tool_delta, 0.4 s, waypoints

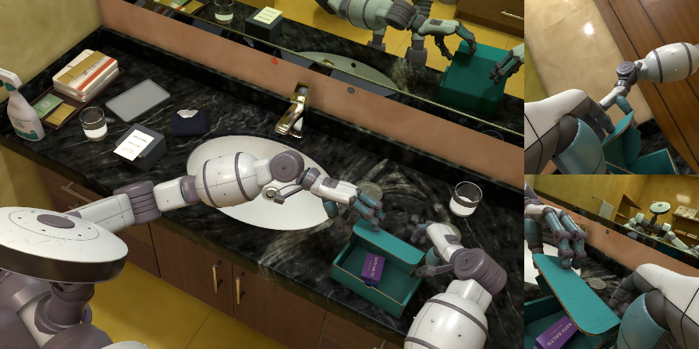R 430 1260 812, -23 95 22, 7 -21 97, 68, tips 20 13 153, 30 102 154, 6 102 155. L 283 1236 880, 56 73 -40, -69 68 27, 68, tips 21 -13 153, 30 -102 155, 6 -102 155. Base. Camera 2242, 1 76 65, 100 -2 0

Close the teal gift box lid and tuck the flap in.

R502476527500501499498t501502501m500500500 L528529524491516517498t501498500i500500500m500499500 B500500500
